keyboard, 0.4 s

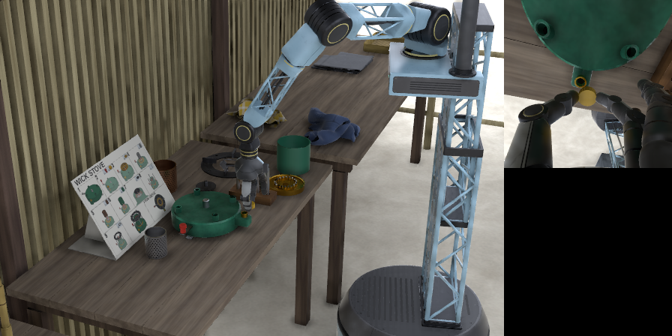R -9 1313 2460, 1 100 0, 23 -1 97, 28, tips 0 -28 175, 30 94 176, 0 23 177, -30 95 176. Base. Camera 1420, 0 43 90, 100 0 0

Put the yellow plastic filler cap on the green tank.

> a13 f6 s7 q1 x14
